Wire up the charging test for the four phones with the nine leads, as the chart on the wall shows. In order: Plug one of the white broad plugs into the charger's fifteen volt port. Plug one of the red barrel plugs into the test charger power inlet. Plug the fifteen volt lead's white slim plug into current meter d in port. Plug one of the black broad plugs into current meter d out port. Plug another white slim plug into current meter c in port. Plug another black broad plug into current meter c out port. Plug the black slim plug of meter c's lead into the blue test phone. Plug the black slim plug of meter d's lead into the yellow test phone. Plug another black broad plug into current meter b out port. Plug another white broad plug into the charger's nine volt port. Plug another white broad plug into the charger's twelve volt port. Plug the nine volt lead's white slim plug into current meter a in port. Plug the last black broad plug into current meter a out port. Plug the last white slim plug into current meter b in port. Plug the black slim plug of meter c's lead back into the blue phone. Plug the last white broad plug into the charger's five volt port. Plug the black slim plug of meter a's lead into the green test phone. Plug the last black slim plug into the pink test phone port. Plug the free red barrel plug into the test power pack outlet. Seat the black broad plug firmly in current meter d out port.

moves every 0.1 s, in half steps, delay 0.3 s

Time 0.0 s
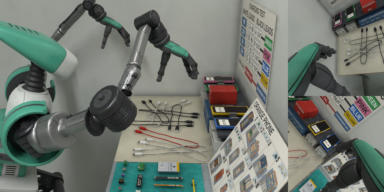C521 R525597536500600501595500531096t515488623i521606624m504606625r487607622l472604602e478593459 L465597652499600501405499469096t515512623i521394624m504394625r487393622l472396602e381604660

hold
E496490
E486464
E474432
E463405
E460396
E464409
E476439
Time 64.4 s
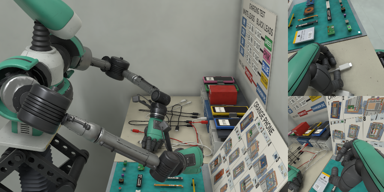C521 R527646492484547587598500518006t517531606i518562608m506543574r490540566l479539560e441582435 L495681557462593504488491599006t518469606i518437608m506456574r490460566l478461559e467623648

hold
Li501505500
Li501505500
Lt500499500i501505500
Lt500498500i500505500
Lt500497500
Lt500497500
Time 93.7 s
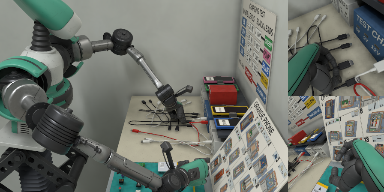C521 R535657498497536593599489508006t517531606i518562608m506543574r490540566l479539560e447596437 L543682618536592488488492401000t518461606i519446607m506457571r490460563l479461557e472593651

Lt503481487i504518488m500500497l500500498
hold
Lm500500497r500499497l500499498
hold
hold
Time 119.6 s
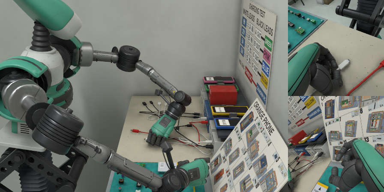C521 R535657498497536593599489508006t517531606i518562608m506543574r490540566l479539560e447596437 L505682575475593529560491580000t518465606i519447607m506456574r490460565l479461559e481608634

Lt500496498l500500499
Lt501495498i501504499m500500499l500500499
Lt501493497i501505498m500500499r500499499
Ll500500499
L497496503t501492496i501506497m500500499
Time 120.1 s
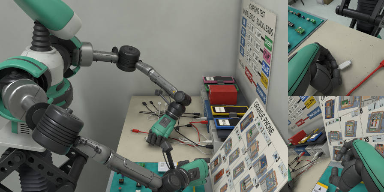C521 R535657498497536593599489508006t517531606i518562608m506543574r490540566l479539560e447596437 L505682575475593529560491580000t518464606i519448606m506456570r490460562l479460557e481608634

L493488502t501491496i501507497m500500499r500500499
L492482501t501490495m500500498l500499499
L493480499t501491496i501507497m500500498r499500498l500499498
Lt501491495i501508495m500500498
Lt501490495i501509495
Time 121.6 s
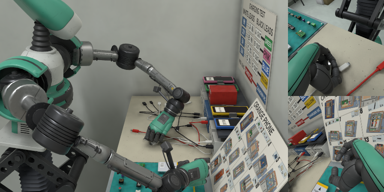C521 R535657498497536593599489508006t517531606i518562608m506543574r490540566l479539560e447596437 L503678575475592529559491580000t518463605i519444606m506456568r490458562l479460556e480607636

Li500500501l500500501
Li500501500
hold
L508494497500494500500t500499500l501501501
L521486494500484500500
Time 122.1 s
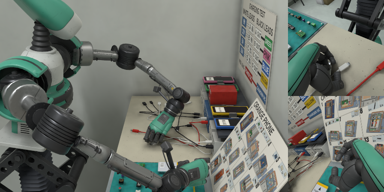C521 R535657498497536593599489508006t517531606i518562608m506543574r490540566l479539560e447596437 L503678575475592529559491580010t518471606i518435608m506456574r490460566l478460559e480607636

L521486494500484500500
hold
hold
L497500500
L489510504493500499500t500499500i500502499
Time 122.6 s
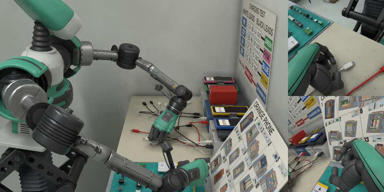C521 R535657498497536593599489508006t517531606i518562608m506543574r490540566l479539560e447596437 L507676574473592527552491585009t518470606i518435608m506456574r490460566l479461560e480606636

L481520507489498498500t500497499i501504498m500500498r500499498l500499498
L485522505t500499500i500501500m499500500r500499500l500500499
L493518502497500500500t500497499i500503499m500500499r500500499l500500499
L498516499t500501501i500499501m500500501r500500501l500500501
L500512500l500500501
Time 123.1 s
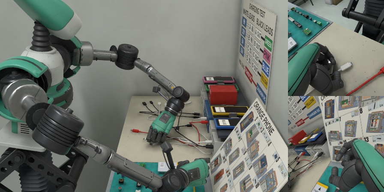C521 R535657498497536593599489508006t517531606i518562608m506543574r490540566l479539560e447596437 L504679575473594522551495586006t518469606i518438607m506456573r490460565l479461559e479607639

hold
hold
Lt500497500i500501501
Lt500495500i500504501
hold
Li500504501
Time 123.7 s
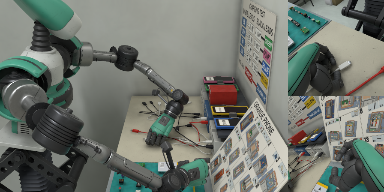C521 R535657498497536593599489508006t517531606i518562608m506543574r490540566l479539560e447596437 L504682575473594521552496585007t518469606i518438607m506457574r490460566l478461560e478609639

Lt500498500i500504501
Li500504501
Lt500498500i500504501
Lt500498500i501505500
Lt500497500
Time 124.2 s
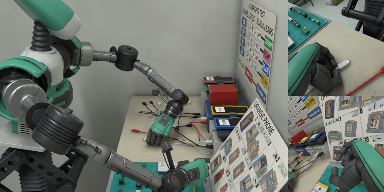C521 R535657498497536593599489508006t517531606i518562608m506543574r490540566l479539560e447596437 L504682575473594521552496585000t518464607i519443608m506457574r490460566l478461560e478609639

Lt500502500i500502500
Lt500496498i500504498m500500499r500500499l500500499
Lm500500498r500500498
Ll501500498
Lm500500498r500500498
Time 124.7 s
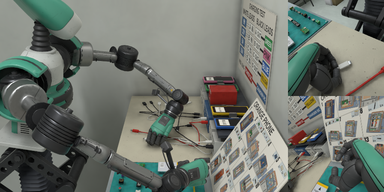C521 R535657498497536593599489508006t517531606i518562608m506543574r490540566l479539560e447596437 L504682575473594521552496585000t518463607i519447608m506457574r490460566l478461560e478609639

Lt501495498i501504498r500500498l501500498
Lt501494497m500500498
Li501505497l500499499
hold
Lt501493496i501507496m500500499r500499499l500499499
hold
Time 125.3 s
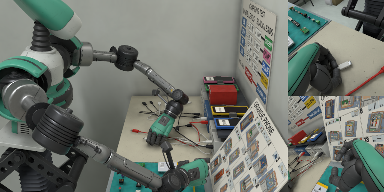C521 R535657498497536593599489508006t517531606i518562608m506543574r490540566l479539560e447596437 L504682575473594521552495585000t518462606i519447608m506456571r490460563l479461557e478609639

L497494500t501491496i502508496m500500498r500499498l500500499
L494486500
L493482502t501490494i501509494l500500499
L493482502t501489493i498510493m500500498r500500498l500500498
L494488500t502489494i497509494m500500497r500500497
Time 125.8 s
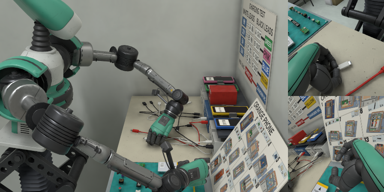C521 R535657498497536593599489508006t517531606i518562608m506543574r490540566l479539560e447596437 L503682575473594522552495585000t518462606i520447608m506456569r490459562l479460556e478609639

Ll500499498
Lm500500497r500499498l501499498
Lt503490494m500499498r499499498
Lm500499498l500499498
L500492500500502500500
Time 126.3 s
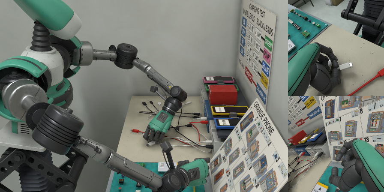C521 R535657498497536593599489508006t517531606i518562608m506543574r490540566l479539560e447596437 L502678575473594522552495585000t516462607i521447608m506456566r490459558l478460553e478607641

L504462501500508500500
L510434501500518500500
L520436501500542500500
L528452501500562500500t503489494i500511493r500499499
L533474502500572500500t503487492i500513491
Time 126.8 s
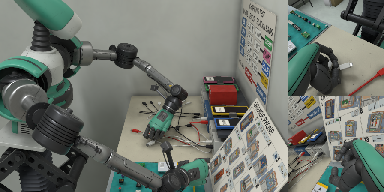C521 R535657498497536593599489508006t517531606i518562608m506543574r490540566l479539560e447596437 L503675575473594522554495584000t516462607i521447608m506455563r490458556l478458551e478606641

L534488503502574501500t504485491i502514490
L533498505503574500500t504483489i503516488
L533500505501574498500t504481487i504518486e516478432
L532500506501574498500t504480486e512464439
L533500507501574498500t504479486i504519486e507468448
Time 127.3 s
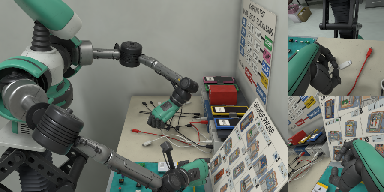C521 R535658498497536593599489508006t517531606i518562608m506543574r490540566l479539560e447596437 L511665576488594532589496545000t516462607i519447608m506455563r490457556l478458551e484602626

L533500507501574498500t504479485i504519485
L533500507500574500500
L535502509502574501500
L535502509501572498500
L535500509501572498500
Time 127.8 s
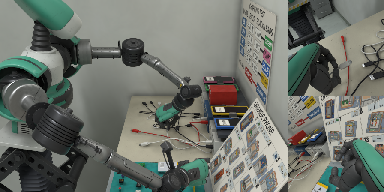C521 R535657497497536593599489508006t517531606i518562608m506543574r490540566l479539560e447596437 L520665578512594532598495479000t516462607i519447609m506455563r490457556l478458551e487595612

L533500510501572498500
L535500511500572500500
L539504510500572500500
L550514509500572500500
L556528508500568500500
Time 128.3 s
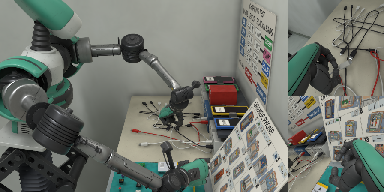C521 R535657498497536593599489508006t517531606i518562608m506543574r490540566l479539560e447596437 L531665580529594518563495423000t516461607i519447609m506455563r490457556l478458551e487590612

L556532506500554497500
L547530503500538497500
L527518502500520500500
hold
Lt504480487i504518486m500499499
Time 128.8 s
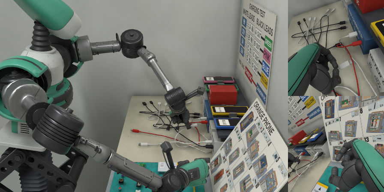C521 R535657498497536593599489508006t517531606i518562608m506543574r490540566l479539560e447596437 L544670581534594498507495400000t516461607i519447609m506455563r490457556l478458551e486588618

L497500500498500499500t503485491i503514490
Lt502489494i502510493m500499498r500499499l500500499
Lm500500499
L503498500500500503500
L511498496501500514500m500501501l501500501
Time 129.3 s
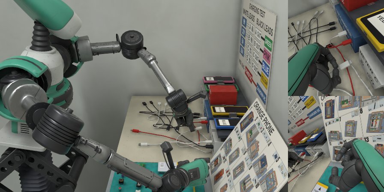C521 R535657498497536593599489508006t517531606i518562608m506543574r490540566l479539560e447596437 L547673581534594494497495400000t516461607i519447609m506455562r490457556l478458551e486589618

L519500493499500523500
L523500491499500520500
L521498494500500513500t503488493i503511493r500501501
L513498498i502510493
L508498499499502502500
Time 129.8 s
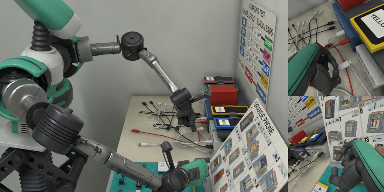C521 R535657498497536593599489508006t517531606i518562608m506543574r490540566l479539560e447596437 L549673580525597494498495400000t516461607i519447609m506455562r490456555l478458550e487590616

L506498500t502489493
L506500500
L506500500
L507498501
L509496502501502498500t503487492i502513491
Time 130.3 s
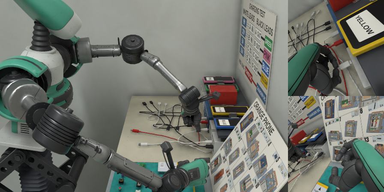C521 R535657498497536593599489508006t517531606i518562608m506543574r490540566l479539560e447596437 L553673580519598494498494400000t517461607i520447609m506455562r490457556l478458551e487592612

L510498501t504485491i502515490
Lt505483489i503516488
L507498501t506481487i504518486
Lt506479486i505520484
Lt506479485i505521483
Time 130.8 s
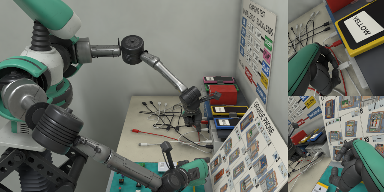C521 R535657498497536593599489508006t517531606i518562608m506543574r490540566l479539560e447596437 L553673580519598494496494400000t515461607i519447609m506455562r490457556l478458551e487593611

hold
L510496503500504500500
L515496505500506500500
L517496504
L520496504498502499500
L521496503e501510498
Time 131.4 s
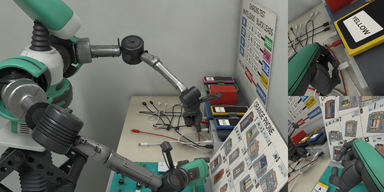C521 R535657498497536593599489508006t517531606i518562608m506543574r490540566l479539560e447596437 L554673580519598494495495400000t515461607i519447609m506455562r490457556l478458551e487593611

L523496501e500512497
L521496503500500497500e502508494
hold
L513494503
L505492504
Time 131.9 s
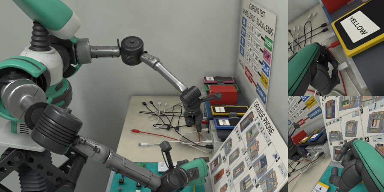C521 R534657498497536593599489508006t517531606i518562608m506543574r490540566l479539560e447596437 L554673580518598493493494400000t514461607i519447610m506455562r490457556l478458551e487594612

L505494504
L506498502
hold
hold
R505502534500500497500 L495498503
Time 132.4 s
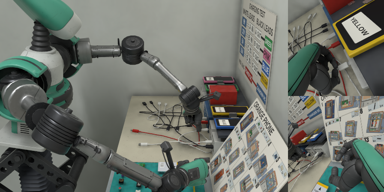C521 R535657498497536593599489508006t517531606i518562608m506543574r490540566l479539560e447596437 L554673580519598493492494400000t514461607i519447610m506455562r490457556l478458551e487593613

R508502570499498492500 L485498503
R508504602499498489500 L485500503t504484491i503513490
R509502616499500486500 Lm500500501
R509502621499500486500 Ll500501501
R509502616499498486500 Lt505486492i503512491m500500502r500500501
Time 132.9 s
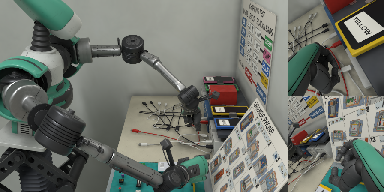C521 R536658505497536593599487508006t517531606i518562608m506543574r490540566l479539560e449597438 L553673580519598493492494400000t515458605i520451607m506455562r490457556l478458551e487593615

R507504593499500489500
R505502565501500493500 Lt504487492l501500501
R503500534501500496500 Lt504490494i503510493m500499498r500499498l500499498
Lt503493496i501506495
Lt502497497i501502497m500499497
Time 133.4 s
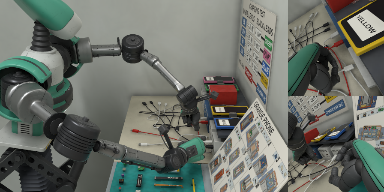C521 R539659534500537593596475510006t517531606i518562608m506543574r490540566l479539560e456607446 L552673581519598493493494400000t515458606i519450608m506455564r490457557l478459552e487593615

Lt502501499i500499499m500499497r500499498l500499499
Lm500501501r500501501l501500501
Lm500501503
Lt501503501i500498500m500502506r500502504
Lt500508502i499492501m500502507r500502507l501503504
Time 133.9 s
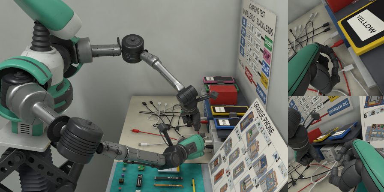C521 R539659538501537593596473510006t517531606i518562608m506543574r490540566l479539560e457609448 L552672580519598493492494400000t516458605i521449607m507454561r490456555l478458550e487593615

Lt500511502i499488501m500500506r500502508l500502506
Lt500509501m500500506l500502505
Lt501504500i499495500m500500506r500501504
Lr500500502l500500502
hold
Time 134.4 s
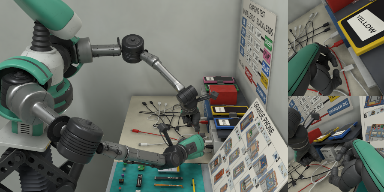C521 R539659538501537593596473510006t517531606i518562608m506543574r490540566l479539560e457609448 L552673580519598493492494400002t517466606i519441608m507457569r490459562l479460554e487593615

L496496502i500501500r500500501
L477486502t500499500l501500502
L461472503
L458464503i499501499
L466464503
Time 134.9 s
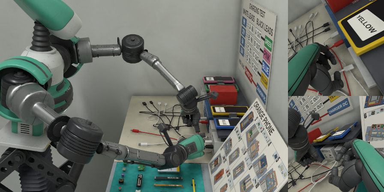C521 R539659538501537593596473510006t517531606i518562608m506543574r490540566l479539560e457609448 L551672581519598493492494400008t518470606i518436608m507457574r490460566l478460558e487592616

L483478501
L494492500
hold
hold
L517502501499502489500
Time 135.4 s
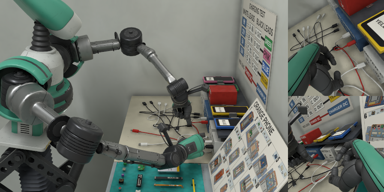C521 R539659538501537593596473510006t517531606i518562608m506543574r490540566l479539560e457609448 L543665581520598493492494400007t518469606i518437608m507457574r490460566l479461559e485586622

L534508503500504479500
L536532504500504476500
L530552502500504479500
L517552502499502486500
L507538501
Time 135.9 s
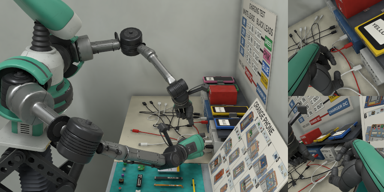C521 R539659538501537593596473510006t517531606i518562608m506543574r490540566l479539560e457609448 L547666581526596492491494401006t518469606i518438607m507457574r490460566l479461559e485587622

L502520501
hold
L500500500
hold
L500502500
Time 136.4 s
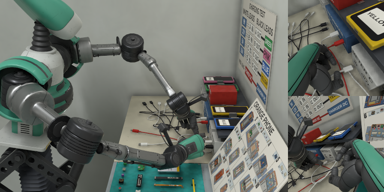C521 R539659538501537593596473510006t517531606i518562608m506543574r490540566l479539560e457609448 L552676582536593491489495401006t518469606i518438607m507457574r490460566l479461559e486593620

L506510500501504498500
L511518499500506497500
L511522499
L504520501500502500500
L500512500
L498506499
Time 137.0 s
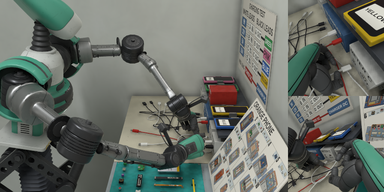C521 R539659538501537593596473510006t517531606i518562608m506543574r490540566l479539560e457609448 L553678582537593490486495401006t518469606i518438607m507457574r490460566l479461559e486594620

hold
hold
Li500500501
hold
Lt500498500i500502501
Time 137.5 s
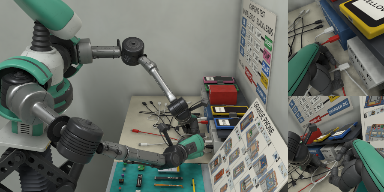C521 R539659538501537593596473510006t517531606i518562608m506543574r490540566l479539560e457609448 L554682581537593490486495401006t518469606i518438607m507457574r490460566l479461559e486596619

Lt500495500i501505500
L500502500
Li501505500
Li500505500
Lt500499500i500505500
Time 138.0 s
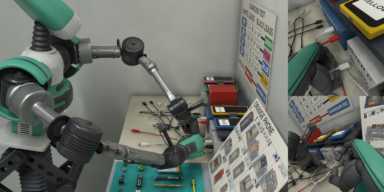C521 R539659538501537593596473510006t517531606i518562608m506543574r490540566l479539560e457609448 L554682581537593490486495401002t518466606i518440608m507457574r490460566l479461559e486596619

Lt500499500i500505500
Lt500497500i500503500
Lt501498498i501503498
Lt501489494i502511493m500500497r500500497l500500498
Lt502482489i504518488
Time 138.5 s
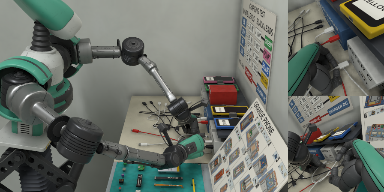C521 R539659538501537593596473510006t517531606i518562608m506543574r490540566l479539560e457609448 L554682582537593490486495401000t517464607i519446608m507457574r490460566l479461559e486596619

Lt503481488i504519487m500500497r500500497l501500497
Lm500500497r500500497
Lt503483489m500500497r500500497l501500498
Lt503486492i503512492m500500497r500500497l500500498
Lt502490495i502509495m500500497r500500497l500500498
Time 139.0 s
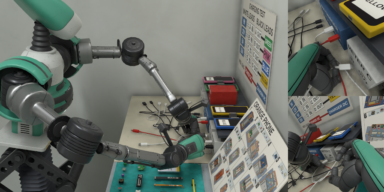C521 R539659538501537593596473510006t517531606i518562608m506543574r490540566l479539560e457609448 L554682581537593490485495401000t517460604i520450606m507457571r490460563l479460557e486596619

Lt502493497i502507497m500500497l500500498
Lm500500497r500499497l500499498
Lt502492496m500500497l500499498
hold
Lt502495497i501503498m500500501r500500501l501501501
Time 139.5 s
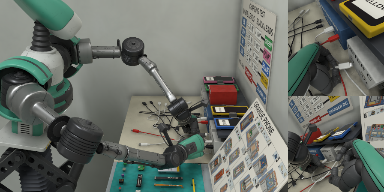C521 R539659538501537593596473510006t517531606i518562608m506543574r490540566l479539560e457609448 L554682581537593490485495401000t517460605i520450606m507456566r491460559l479460554e486596619

Lt501503500i499494500m500500505r499500504l500501502
Lt501508501i498488501m500502506r499500508l500501506
Lt501509502i498487502m499500508l500501504
Lt500506501i498489501r500500504
Li499493501r500500502l500500502
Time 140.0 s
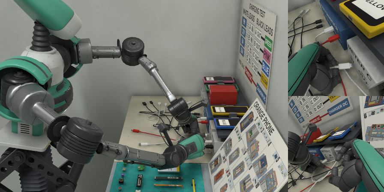C521 R539659538501537593596473510006t517531606i518562608m506543574r490540566l479539560e457609448 L554682581537593490486495401000t517461605i519448606m507457567r490460560l479460554e486596619

Li499495501
hold
hold
L499498502
L495488503i500499501
